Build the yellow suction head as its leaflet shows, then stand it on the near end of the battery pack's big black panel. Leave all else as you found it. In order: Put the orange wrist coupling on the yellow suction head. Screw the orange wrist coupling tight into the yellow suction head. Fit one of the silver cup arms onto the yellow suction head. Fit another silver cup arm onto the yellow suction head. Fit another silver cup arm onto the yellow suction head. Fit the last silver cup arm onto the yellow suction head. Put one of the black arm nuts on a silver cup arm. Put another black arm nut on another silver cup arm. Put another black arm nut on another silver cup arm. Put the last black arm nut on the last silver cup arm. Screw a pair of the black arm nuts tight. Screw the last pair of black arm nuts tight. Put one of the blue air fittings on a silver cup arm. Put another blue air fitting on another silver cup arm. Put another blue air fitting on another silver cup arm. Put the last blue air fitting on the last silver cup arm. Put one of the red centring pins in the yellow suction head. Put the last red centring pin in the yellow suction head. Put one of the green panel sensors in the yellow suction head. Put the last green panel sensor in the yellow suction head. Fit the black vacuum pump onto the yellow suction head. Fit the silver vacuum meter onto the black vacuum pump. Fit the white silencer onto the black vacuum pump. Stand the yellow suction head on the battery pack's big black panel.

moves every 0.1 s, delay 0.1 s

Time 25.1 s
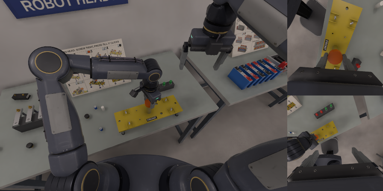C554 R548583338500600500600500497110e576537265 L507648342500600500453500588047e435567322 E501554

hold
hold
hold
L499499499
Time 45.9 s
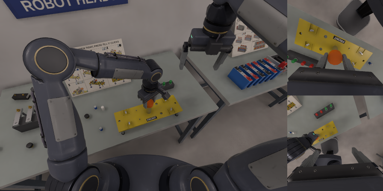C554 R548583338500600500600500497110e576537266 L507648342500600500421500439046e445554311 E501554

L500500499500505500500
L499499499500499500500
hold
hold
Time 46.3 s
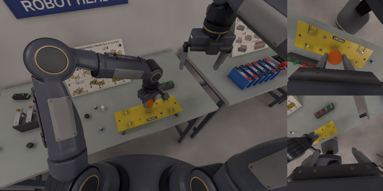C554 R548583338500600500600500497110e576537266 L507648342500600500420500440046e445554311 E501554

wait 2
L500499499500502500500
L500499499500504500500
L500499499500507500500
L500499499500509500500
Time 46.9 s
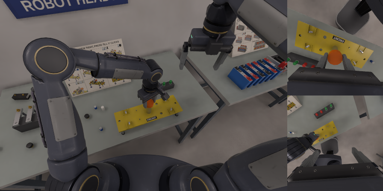C554 R548583338500600500600500497110e576537266 L507648342500600499418500443047e445554312 E501554

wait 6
L501499499
hold
hold
L501495499
L501491499
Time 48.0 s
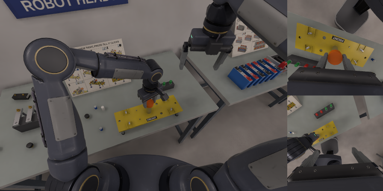C554 R548583338500600500600500497110e576537266 L507648342500600499416499446046e445554312 E501554

L501487499
L500484499
L498487503
L496488506
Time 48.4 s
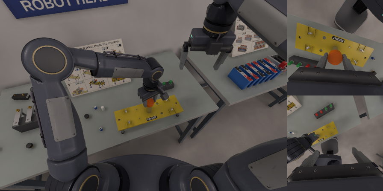C554 R548583338500600500600500497110e576537265 L508646342500600499415499448046e444553311 E501554

L497494506
L499501501
L500506499
L500506498
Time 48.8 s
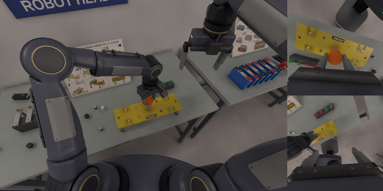C554 R548583338500600500600500497110e576537265 L507646344500600499415500448046e444554311 E501554

hold
L500497498
hold
hold
L499495499
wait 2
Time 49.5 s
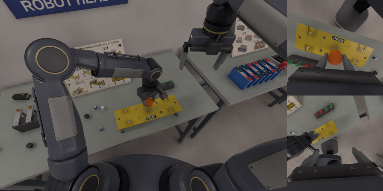C554 R548583338500600500600500497110e576537265 L507648344500600499415500448046e444555312 E501554

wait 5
L499499499500500500513
hold
hold
hold
hold
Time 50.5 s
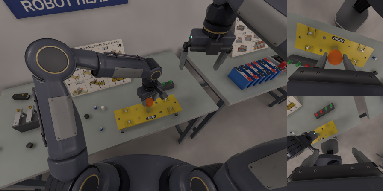C554 R548583338500600500600500497110e576537266 L507648344500600499415500448059e444555312 E501554

hold
L500498498
L499488498
L494478499501497500500
L477474500501489500500
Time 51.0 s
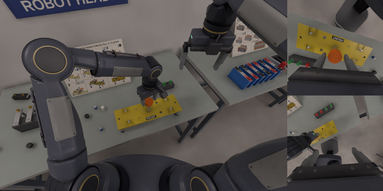C554 R548583338500600500600500497110e576537266 L506644344500600500416500446059e443553310 E501554

L459476501500481500497
L444485502499475500500
L439495503500471500500
L438502503500467500500
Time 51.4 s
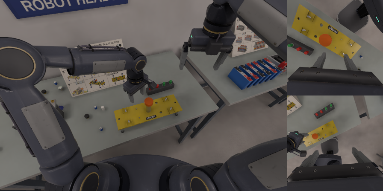C554 R548583338500600500600500497110e576537266 L489637345500600500434500425057e434548302 E501554

L437505502500463500496
L437507502500461501500
L438507502500459501497
L438507503500457500500
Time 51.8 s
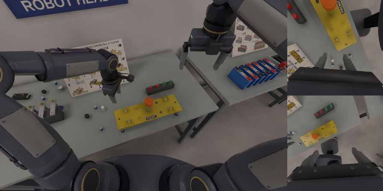C554 R548583338500600500600500497110e576537266 L462640347500600500483500401049e424544291 E501554

L438507503500457500500
L438507503500456501500
L440507502500456501496
L439507502500456500500
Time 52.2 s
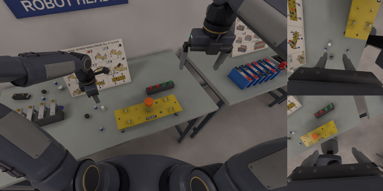C554 R548583338500600500600500497110e576537266 L433644349500600500553500415045e419543284 E501554

L438507502500456500500
L438508503500458501500
L439508503500459501500
L439508503500460500500
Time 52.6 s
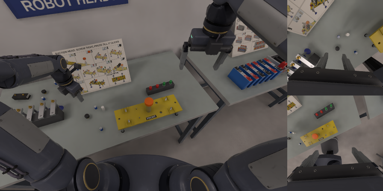C554 R548583338500600500600500497110e576537266 L407647350500600500593500463045e415545285 E501554

L439508502500463500500
L439510502500466501500
L441512502500469501500
L449513502500475501500
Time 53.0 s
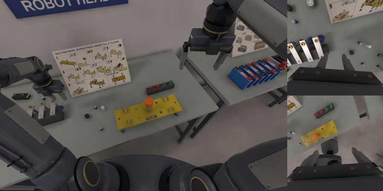C554 R548583338500600500600500497110e576537266 L381652352500600499599500514045e409552292 E501554

L458514501501482501500
L471514500501488500500
L485512500500493500500
L495507500500497501500
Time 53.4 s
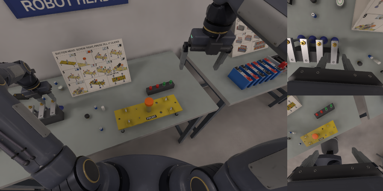C554 R548583338500600500600500497110e576537266 L367658352501600499594500534045e405559297 E501554

hold
hold
hold
hold
hold
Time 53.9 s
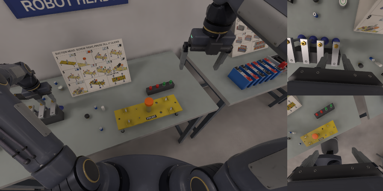C554 R548583338500600500600500497110e576537266 L367659353500600500594500534045e404559297 E501554

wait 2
L502511499
L502523500
L502527499
L501521499
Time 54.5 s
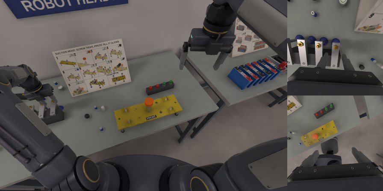C554 R548583338500600500600500497110e576537266 L367664353500600500594500534045e404561299 E501554

L501512499501500500500
L501504499
hold
L501498499500500500460
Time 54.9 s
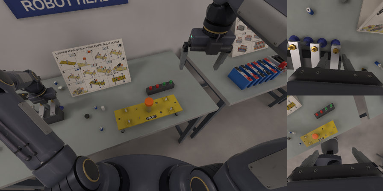C554 R548583338500600500600500497110e576537266 L368670353500600500594500534045e402563301 E501554

L501498499500500500460
L500499499500500500460
hold
L501499499500500500462
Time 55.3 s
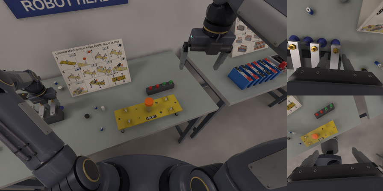C554 R548583338500600500600500497110e576537266 L367670353500600500594500534030e402564301 E501554

hold
hold
hold
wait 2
L501486499
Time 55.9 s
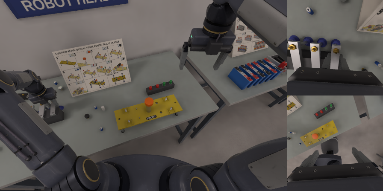C554 R548583338500600500600500497110e576537266 L368670353500600500594500534025e402563301 E501554

L502471499
L508454500
L517447502
L532449504
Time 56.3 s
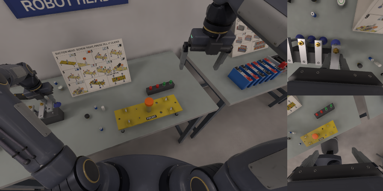C554 R548583338500600500600500497110e576537266 L371653353500600500594500534025e407556295 E501554

L547460506
L557474507
L563485509
L565494509
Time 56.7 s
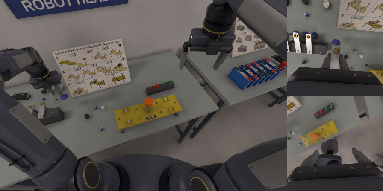C554 R548583338500600500600500497110e576537266 L393641357500600500594500534025e416547290 E501554

L565499509
L566502509
L566503509
L566504509
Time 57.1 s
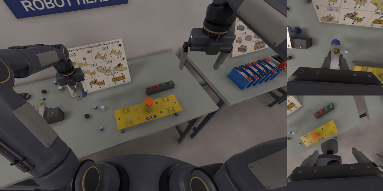C554 R548583338500600500600500497110e576537266 L417642360500600500594500534025e421545291 E501554

L565503508
L564503509e518504516
L566503509
L565504509
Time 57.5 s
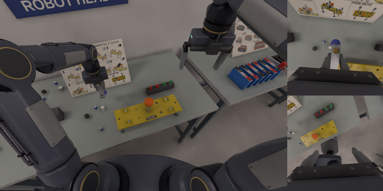C554 R548583338500600500600500497110e576537266 L445644364500600500594501534025e430545297 E501554

L566503509
L565503509
L564503509
L565504509
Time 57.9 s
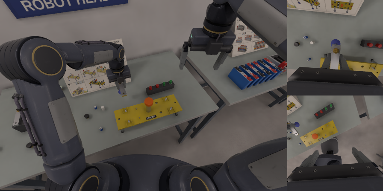C554 R548583338500600500600500497110e576537266 L473646368500600500594500534025e442548305 E501554

L565504508
L565504508
L564505509
L563509509
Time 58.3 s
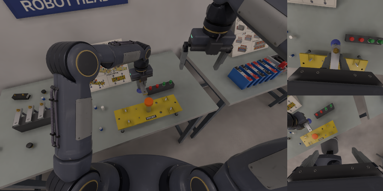C554 R548583338500600500600500497110e576537266 L500648372500600500594501534025e458555312 E501554

L562513509
L554520507
L542525505
L523525503
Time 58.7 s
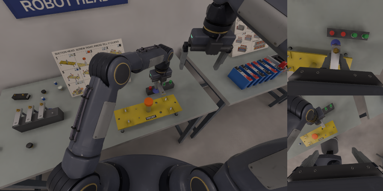C554 R548583338500600500600500497110e575537266 L524655375499600500594501534025e476567318 E501554

L507520501
L499511500
hold
L498499499
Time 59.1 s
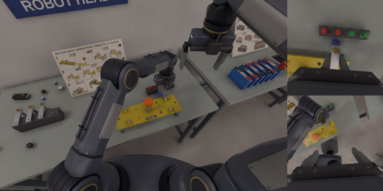C554 R548583338500600500600500497110e576537265 L529662376500600500594500534025e482574320 E501554

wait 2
L500500498500501500500
L502502496500503500500
L502503496
L500504498
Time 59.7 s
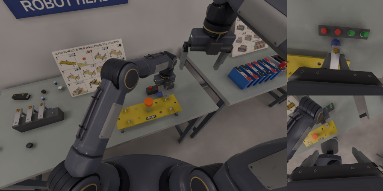C554 R548583338500600500600500497110e576537265 L529663375500600500595500532025e482574320 E501554

L499504499
L498505499
L499505499
L499505499
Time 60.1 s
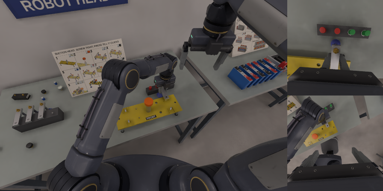C554 R548583338500600500600500497110e576537266 L529665375500600500595500532025e482575321 E501554

L499505499
L499505499
L499504499
L499504499
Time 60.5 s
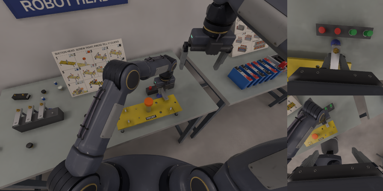C554 R548583338500600500600500497110e576537265 L529668375500600500595500532025e483577321 E501554

L499504499
L499499499
hold
hold
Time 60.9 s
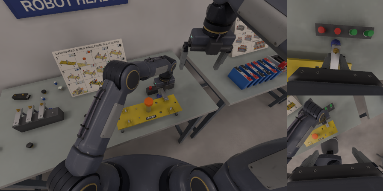C554 R548583338500600500600500497110e576537266 L529669375500600500595500532025e483577321 E501554

hold
hold
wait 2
L499498499
L498497499501500500500
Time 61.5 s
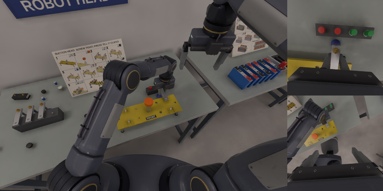C554 R548583338500600500600500497110e576537265 L529669375500600500595500532025e483577321 E501554

hold
hold
L499501499
L499504499
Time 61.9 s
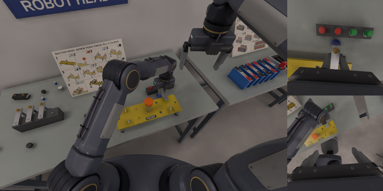C554 R548583338500600500600500497110e576537266 L529668375500600501595500532025e483576321 E501554

L499505499
L499503499
hold
hold
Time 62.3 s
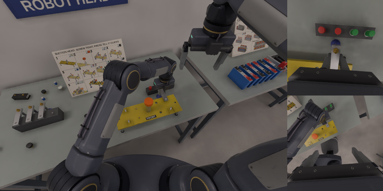C554 R548583338500600500600500497110e576537266 L529670375500600501595500532025e483577321 E501554

L499499499
L499499499500500500512
hold
hold
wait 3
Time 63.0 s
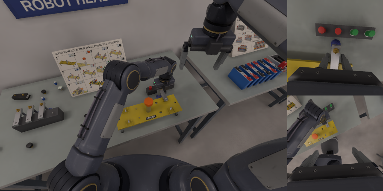C554 R548583338500600500600500497110e576537266 L529670375500600501595500532037e483577321 E501554

L499496499
L499486499
L495474498
L477468495
L458470492
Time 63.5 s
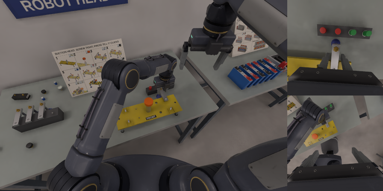C554 R548583338500600500600500497110e575537265 L528663375500600501595500532037e479571319 E501554

L442477491
L436486489500500500503
L434493488
L435496488500499500504
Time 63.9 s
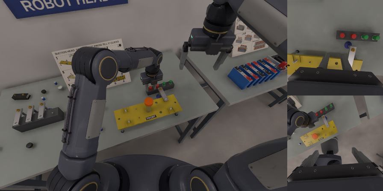C554 R548583338500600500600500497110e576537266 L503655371500600501595500532037e461557313 E501554

L436498489
L436498489499500500505
L435498488
L433498488
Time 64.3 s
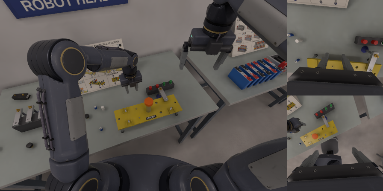C554 R548583338500600500600500497110e576537266 L480654368500600501595499532042e449552309 E501554

L435499488500499500500
L434499488
L437498489
L436498489500500501504
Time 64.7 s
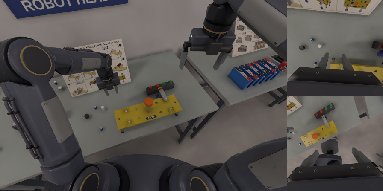C554 R548583338500600500600500497110e576537266 L448654362501600501594499533042e431547300 E501554

L436499488
L435499488
L436498489500499500500
L435498489
